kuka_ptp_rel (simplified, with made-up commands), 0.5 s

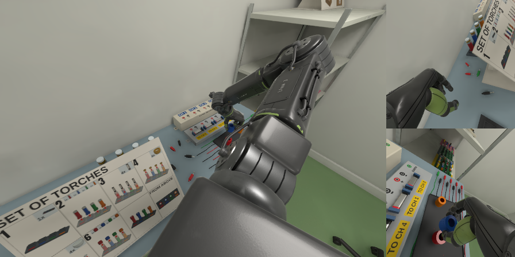R joints 22 111 -65 107 -111 72 -38, 168 -646 102, -1 0 -100, -61 -79 1, 31, tips 15 22 124, 24 69 126, 6 69 125, -10 41 62, -21 40 56. L joints 97 49 -97 84 113 -56 -31, 556 194 232, 0 0 -100, -50 87 0, 13, tips 15 -27 124, 15 -66 125, 7 -44 74, -10 -40 66, -21 -39 60. Torso joints 470. Base. Head -59 44. Camera 64 -73 622, 37 -62 -70, -86 -51 0

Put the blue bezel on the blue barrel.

R: PTP_REL {A1 -1.16, A2 -0.94, A3 12.12, A4 18.50, A5 -16.08, A6 1.75, A7 -13.56}
R: GRIP(15.7)
R: SET_thumb({thumb_x -0.8, thumb_y -0.5, thumb_z 0.1})
R: SET_index({index_x 0.8, index_y 0.2, index_z 0.4})
R: SET_middle({middle_x 0.0, middle_y -0.6, middle_z 0.2})
R: SET_ring({ring_x 0.2, ring_y 1.7, ring_z -5.0})
R: SET_little({little_x -1.0, little_y 1.0, little_z -3.0})
L: PTP_REL {A1 0.07, A2 -0.02, A3 -0.04, A4 0.13, A5 -0.08, A6 0.03, A7 0.17}
L: GRIP(12.5)
